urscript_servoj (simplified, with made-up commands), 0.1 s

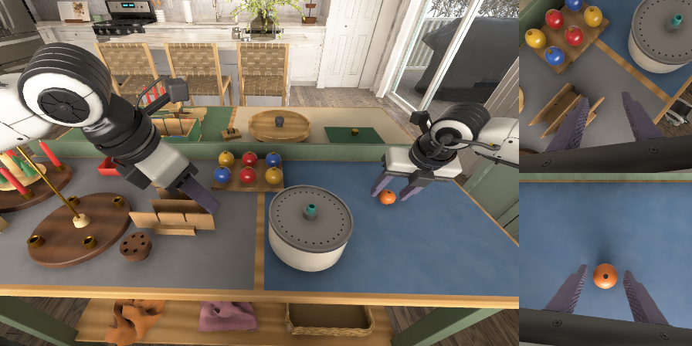R joints 91 59 -94 96 -105 74 52, 563 -348 32, 33 -7 -94, -20 -98 1, 62. L joints 86 46 -68 121 85 -87 -148, 447 113 138, 30 -27 -92, -67 -75 0, 56. Torso joints 326. Base. Head 0 40. Camera 155 0 445, 77 0 -64, 0 -100 0
right: servoj([1.5946, 1.0251, -1.6489, 1.6796, -1.8380, 1.2943, 0.9023])
right: rq_move(132)
left: servoj([1.4976, 0.8099, -1.1877, 2.1103, 1.4785, -1.5267, -2.5894])
left: rq_move(142)
set_torso([0.326])
set_base([0.000, 0.000, 0.0000])
set_head([-0.0010, 0.6981])

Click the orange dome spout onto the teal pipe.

right: servoj([1.5737, 1.0233, -1.6547, 1.6778, -1.8539, 1.2727, 0.9104])
left: servoj([1.4966, 0.8106, -1.1882, 2.1110, 1.4777, -1.5259, -2.5894])
set_base([0.000, 0.000, 0.0001])
set_head([-0.0037, 0.6981])
